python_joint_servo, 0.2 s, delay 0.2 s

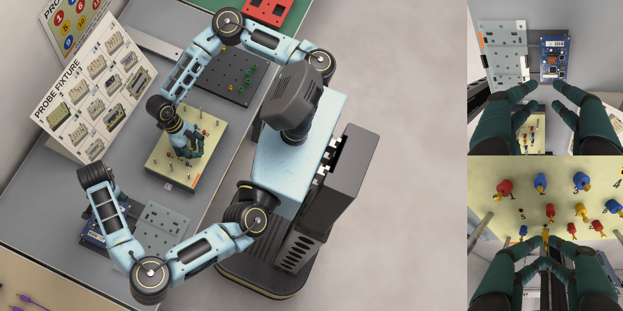R joints 92 11 -109 89 -57 77 -15, 325 27 87, -50 5 -87, -10 -100 0, 5, tips 19 -10 130, 19 11 131, -19 5 130, -19 -5 130. L joints 117 63 -118 106 -80 83 39, 461 300 179, 0 0 -100, 100 -2 0, 22, tips 19 19 131, 19 -19 131, -19 -19 131, -19 19 131. Torso joints 769. Base. Camera 11 568 1672, 12 -34 -93, -91 -42 4
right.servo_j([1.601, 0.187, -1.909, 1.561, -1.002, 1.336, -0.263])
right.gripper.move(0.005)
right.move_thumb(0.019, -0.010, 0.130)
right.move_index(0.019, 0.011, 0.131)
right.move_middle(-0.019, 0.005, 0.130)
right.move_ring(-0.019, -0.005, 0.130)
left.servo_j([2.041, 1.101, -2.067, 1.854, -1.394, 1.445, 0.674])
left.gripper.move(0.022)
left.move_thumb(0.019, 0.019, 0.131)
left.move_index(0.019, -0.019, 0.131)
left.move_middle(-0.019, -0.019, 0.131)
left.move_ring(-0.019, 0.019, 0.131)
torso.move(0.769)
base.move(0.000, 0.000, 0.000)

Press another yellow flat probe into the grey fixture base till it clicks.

right.servo_j([1.588, 0.183, -1.917, 1.555, -1.011, 1.326, -0.268])
right.gripper.move(0.000)
right.move_thumb(0.019, 0.019, 0.112)
right.move_index(0.019, -0.032, 0.097)
right.move_middle(-0.019, -0.033, 0.097)
right.move_ring(-0.019, 0.032, 0.097)
left.move_thumb(0.019, 0.019, 0.132)
